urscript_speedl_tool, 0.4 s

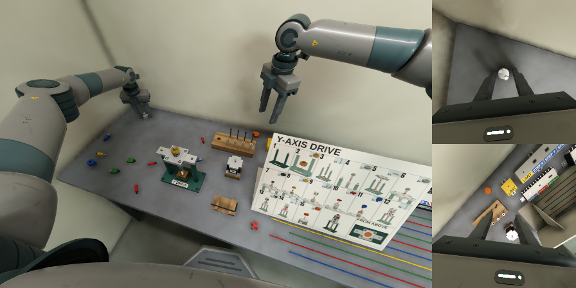R 193 391 468, 0 100 0, 36 0 -93, 61. L -403 603 713, -1 99 14, 99 0 12, 47. Base. Head 9 50. Camera 1397, 0 77 64, 100 0 0

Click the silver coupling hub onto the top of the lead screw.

speedl(in_tool([0.000, 0.000, 0.000, 0.00, 0.00, 0.00]), a=5) # right
rq_move(134) # right
speedl(in_tool([-0.001, 0.001, -0.001, 0.00, 0.00, 0.00]), a=5) # left
rq_move(230) # left
set_base([0.000, 0.000, 0.000])
set_head([0.00, 0.00])
